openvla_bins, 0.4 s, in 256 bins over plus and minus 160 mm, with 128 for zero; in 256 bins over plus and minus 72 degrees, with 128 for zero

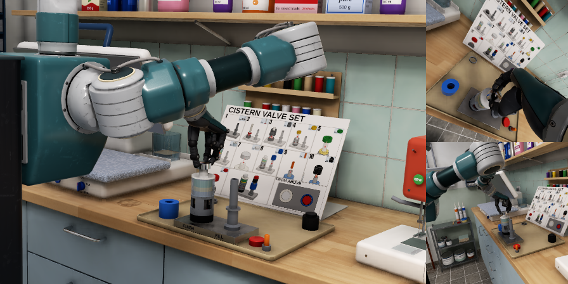R -25 46 1438, -3 98 19, 62 -13 77, 29, tips 15 25 124, 24 68 125, 6 70 125, -10 43 56, -22 42 51. Base. Camera 469, 4 -98 -17

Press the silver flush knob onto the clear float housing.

127 139 130 128 128 128 38 128 128 129 128 128 128 128 128 128 128 128 128 128 128 128 128 128 128
